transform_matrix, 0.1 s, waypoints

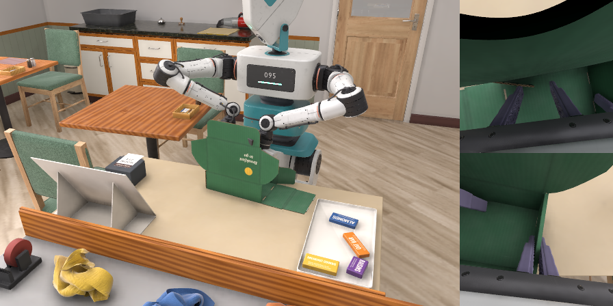R 356 -139 34, 46 -4 -89, -2 -100 4, 10. L 422 19 41, 26 -22 -94, -10 -98 20, 60. Base. Camera 1638 511 845, -81 -38 -45, -42 91 -1
right matrix: 0.886 -0.020 0.463 0.356 -0.001 -0.999 -0.041 -0.139 0.463 0.036 -0.885 0.034; gripper: 0.010
left matrix: 0.960 -0.100 0.260 0.422 -0.043 -0.975 -0.217 0.019 0.275 0.197 -0.941 0.041; gripper: 0.060
base: 0.000 0.000 0.000

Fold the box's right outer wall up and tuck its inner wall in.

right matrix: 0.903 -0.014 0.429 0.352 0.013 -0.998 -0.060 -0.141 0.429 0.060 -0.901 0.026; gripper: 0.008
left matrix: 0.960 -0.102 0.262 0.429 -0.043 -0.974 -0.220 0.014 0.277 0.200 -0.940 0.041
